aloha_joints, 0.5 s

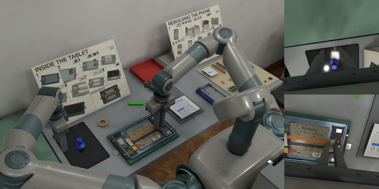R joints 111 22 -105 122 -77 75 -85, 461 -45 31, 0 0 -100, 0 -100 0, 15. L joints 123 54 -123 103 -73 81 -48, 582 373 69, 0 0 -100, 100 0 0, 50. Torso joints 501. Camera -208 574 1022, 59 -46 -66, -59 -81 3
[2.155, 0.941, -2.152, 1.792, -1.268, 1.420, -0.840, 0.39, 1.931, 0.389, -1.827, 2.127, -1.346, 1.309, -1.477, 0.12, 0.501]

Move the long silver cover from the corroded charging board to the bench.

[2.156, 0.941, -2.152, 1.793, -1.268, 1.420, -0.838, 0.39, 1.961, 0.428, -1.807, 2.169, -1.314, 1.324, -1.475, 0.00, 0.501]
